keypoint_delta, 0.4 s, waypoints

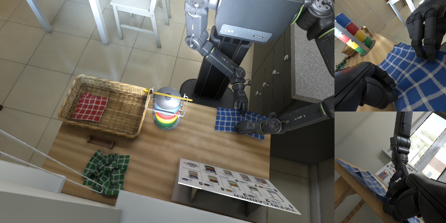R 439 1062 498, 4 74 -67, 4 -67 -74, 1, tips 13 35 102, 19 48 104, 5 48 104, -9 36 47, -18 35 43. L 417 1057 394, -4 100 1, 95 4 -32, 1, tips 13 -35 103, 20 -48 105, 5 -48 105, -8 -36 47, -19 -35 43. Base. Camera 1069, 4 91 42, 100 -4 0

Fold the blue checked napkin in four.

R500476499500498498500504504t500503499i500498499m500499500r500500500l501499501 L500488500496501501504501498t501494498i499504499m500504499r500500500l500500500 B500500500
